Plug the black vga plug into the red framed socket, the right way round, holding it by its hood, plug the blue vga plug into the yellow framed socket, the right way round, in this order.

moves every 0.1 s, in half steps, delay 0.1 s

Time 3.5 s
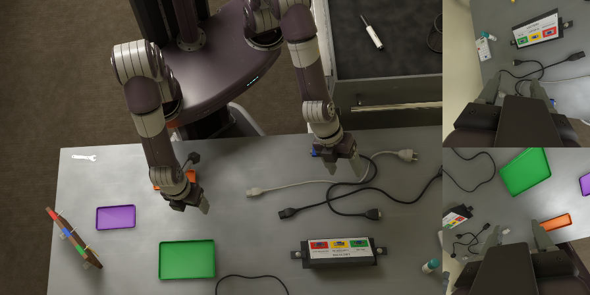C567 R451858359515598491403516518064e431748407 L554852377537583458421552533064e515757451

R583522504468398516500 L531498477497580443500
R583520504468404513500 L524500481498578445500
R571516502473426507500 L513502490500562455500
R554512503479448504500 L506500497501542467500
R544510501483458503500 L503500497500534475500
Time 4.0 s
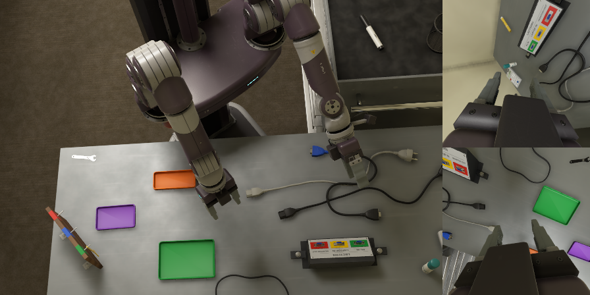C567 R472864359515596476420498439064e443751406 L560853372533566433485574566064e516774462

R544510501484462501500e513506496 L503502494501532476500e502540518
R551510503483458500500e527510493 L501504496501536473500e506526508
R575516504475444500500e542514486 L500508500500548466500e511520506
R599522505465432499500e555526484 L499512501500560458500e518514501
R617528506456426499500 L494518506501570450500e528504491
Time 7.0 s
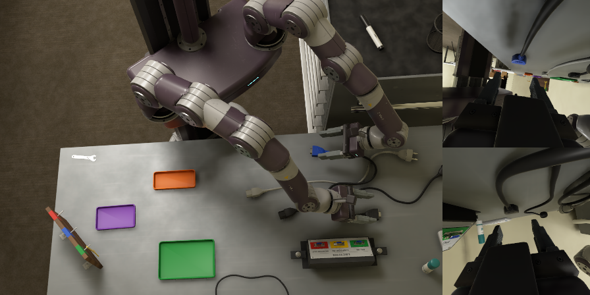C567 R576897366586550500500500600064e491814390 L541897417414550509489500401064e552824447

hold
hold
hold
R506504494 L493510501
R513514490500498500500 L486522503500498500500
R516528493 L482532502
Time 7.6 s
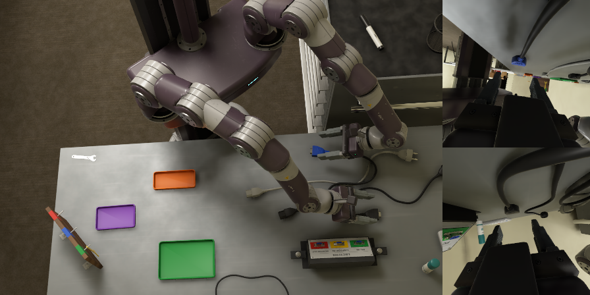C567 R577898365586550500500500600064e491814390 L540898417414550509489500401064e551824447

R516534496 L482536502
R511530500 L484532501
R507522501 L487524501
R504514501 L490516501
R501510501 L493508501
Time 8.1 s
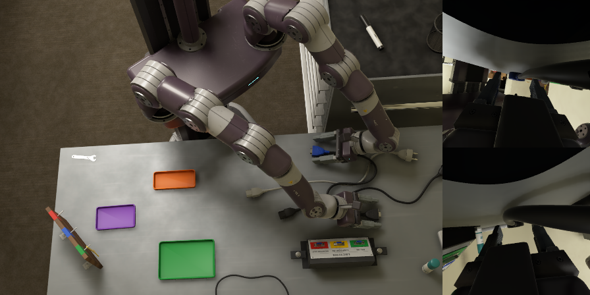C567 R581906364586551501499500600064e492825390 L537907418414550509490500400064e551830446

hold
R497500500 L496502501
hold
R497500500500500500460 L496502501500500500460
R497500500500500500460 L496502501500500500460
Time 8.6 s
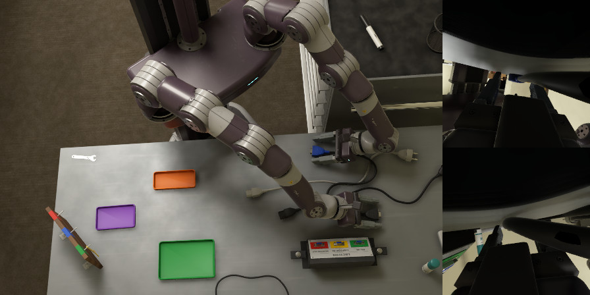C567 R581907364587550500499500600063e492827391 L537907418414550509490500400062e550830446

R497500500500500500460 L496502499499500499460
R499500499501500499490 L496502496500500500490
R499500499500500500490 L496502496497500500490
R499500499500500500490 L496502499497500500490
hold
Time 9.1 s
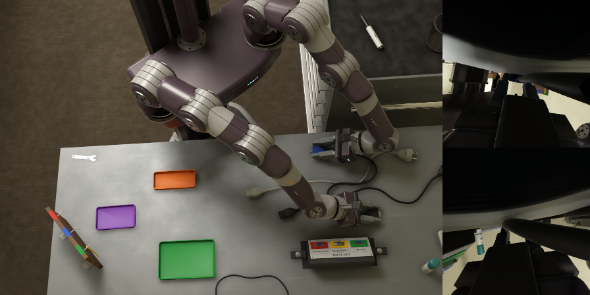C567 R581907364587550500499500600033e492828391 L536907418414550509490500401033e550831446

R497500500
hold
hold
hold
L497474497501496499500
L500442492507490499500
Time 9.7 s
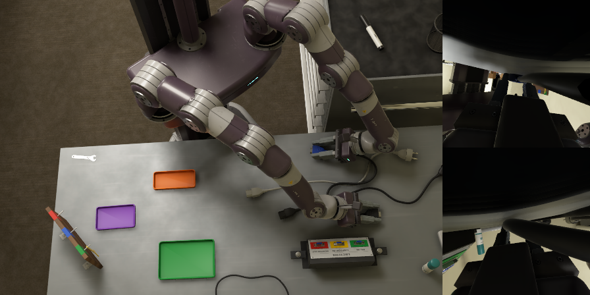C567 R581907364587550500499500600033e492828390 L536907418414549509490500401033e550831446

L508420475528464500500
L517412457548436503500
L527406448558424510500
R496496501 L535402445559422517500
R497470503503502500500 L544396445560422522500
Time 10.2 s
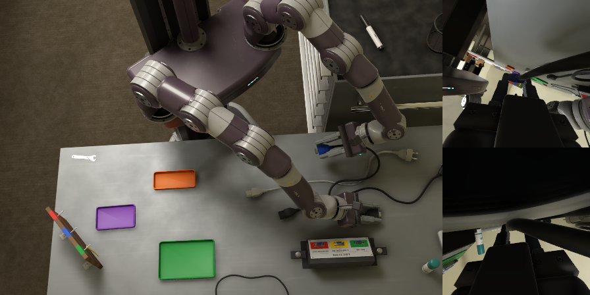C567 R581907364587549500499500600033e492828390 L540888409413549489528531409033e551814449

R497436508511502497500 L548390446560422528500
R494400525535506487500 L552388450557426536500
R490378544565510477500 L555388453554428542500
R486374562582508474500 L556390457551430548500
R482378578586502476500 L556392463550432555500e504462524
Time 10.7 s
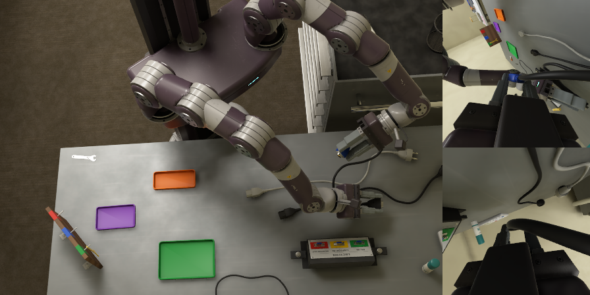C567 R581888369591541507504475597033e491812390 L554860395420540455555579473033e554798454

R482380586588494477500e496466501 L555392470546438562500e503464523
R481386585585490480500e492456511 L552394479541442563500e504482513
R482406569571488488500e496476507 L538412487531456556500e499464518
R486426548554488491500 L524434496521468544500
R492458525528492494500 L510466499513484524500
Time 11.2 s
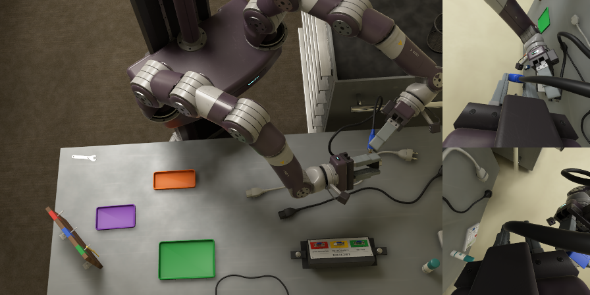C567 R576860389595512529494416553033e488796394 L568833388434524429504596528033e554787460

R497482508510496496500
R499496501 L497498500500500500500
hold
R496496501500500500500
R497498497501502501500 L497498500501498501500
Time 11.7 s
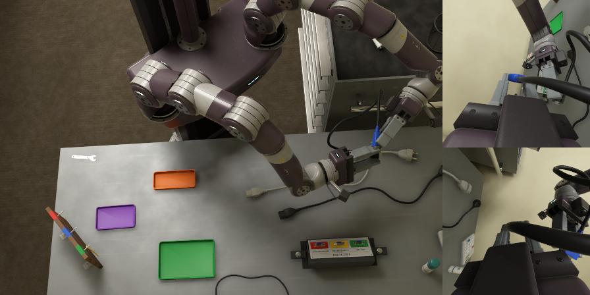C567 R576855392594505534490410541033e488795394 L570829387437521425492594533033e554784461

R501512476509516506500 L507498490506490508500
R507528450518534510500 L518500482514480517500
R505544424530552515500 L530504470521470527500
R498556408538564518500 L537508463527462532500
R484560405543572517500 L538520462533458535500
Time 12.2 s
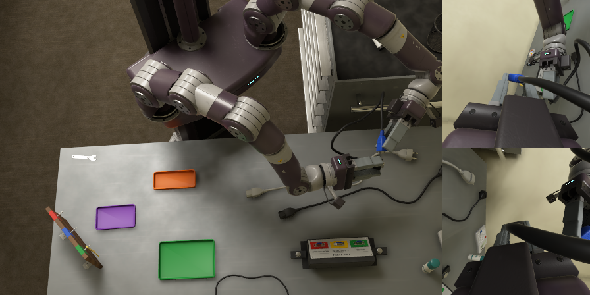C567 R577860383599509514505405530033e488797395 L574830384445521419475588540033e554784461

R473556411545574511500 L537532460536458535500
R463542418545576505500 L529548459538460532500
R457528427544578498500 L524562456543462528500
R447514434544578490500 L517572457544462521500
R442500439542578483500 L513578459544464515500
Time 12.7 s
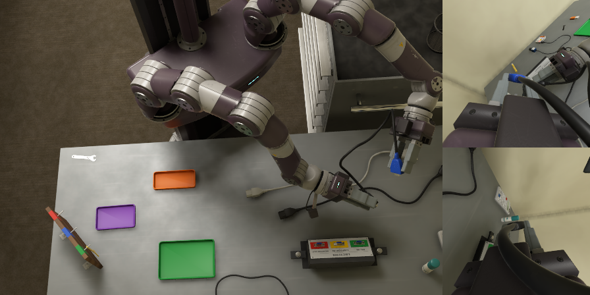C567 R571873359587523457516403480033e492799400 L584841372466536413435558549033e554784456

R436490442539580477500 L505576460541468510500
R432488447538580473500 L503570460535472507500
R428492451538580470500 L498562462528474506500
R425498457541580467500 L496556462524476507500
R425506462544578464500 L491548463518478510500
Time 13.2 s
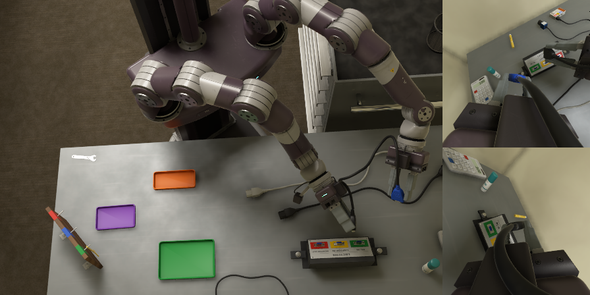C567 R554872344548532418469419450033e493795406 L586861361484562423417534545033e552788446

R428514471545576463500 L487542465513480513500
R436522479548574460500 L484538468510482516500
R449526489549570456500 L481536470509484517500
R466526497551568452500 L477534472507484521500
R482524502549564450500 L476532476506484523500
